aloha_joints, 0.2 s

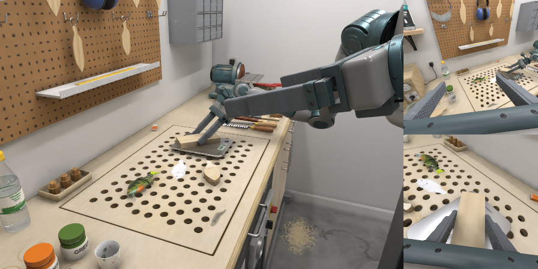R joints -25 32 47 110 -120 65 -24, 418 -658 41, 73 -4 -68, -5 -100 0, 69. L joints 53 32 -28 124 -101 68 5, 582 26 414, 34 -87 -34, -92 -39 7, 128. Torso joints 823. Camera 821 372 526, -35 -85 -39, -92 38 -1
[0.918, 0.565, -0.481, 2.172, -1.766, 1.192, 0.088, 1.00, -0.439, 0.560, 0.829, 1.920, -2.086, 1.137, -0.411, 0.54, 0.823]

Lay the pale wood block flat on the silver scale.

[0.917, 0.565, -0.481, 2.172, -1.766, 1.192, 0.088, 1.00, -0.438, 0.561, 0.828, 1.919, -2.086, 1.138, -0.410, 0.77, 0.823]
